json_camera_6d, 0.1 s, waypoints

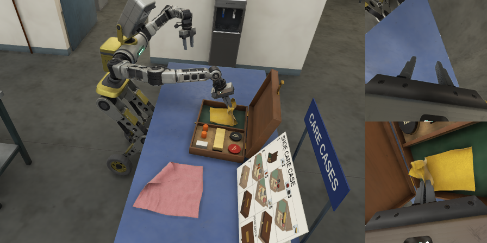R 251 -89 1508, 44 73 52, -87 21 44, 3. L 41 -508 1892, 10 83 55, 73 -43 52, 50. Base. Camera 1037, 3 -75 -66
{"right": {"position": [0.251, -0.089, 1.508], "rotation": [-0.208, 0.648, -0.733, -0.873, 0.214, 0.438], "gripper": 0.003}, "left": {"position": [0.041, -0.508, 1.892], "rotation": [-0.672, -0.347, 0.655, 0.734, -0.434, 0.523], "gripper": 0.050}, "base": [0.000, 0.000, 0.000]}

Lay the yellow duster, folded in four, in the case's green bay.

{"right": {"position": [0.234, -0.084, 1.526], "rotation": [-0.190, 0.643, -0.742, -0.917, 0.154, 0.369], "gripper": 0.000}, "left": {"position": [0.042, -0.508, 1.892], "rotation": [-0.664, -0.344, 0.664, 0.740, -0.429, 0.518], "gripper": 0.050}, "base": [0.000, 0.000, 0.000]}
